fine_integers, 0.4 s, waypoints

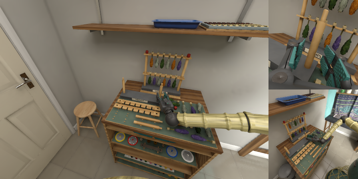R 805 -58 104, 96 30 -1, 30 -96 1, 50. Camera 135 18 646, 78 17 -60, 21 -98 0
80485,-5814,10445,-20742,-3225,-20535,5006

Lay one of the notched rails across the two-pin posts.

77547,-5312,10406,-23077,-5207,-19883,5238
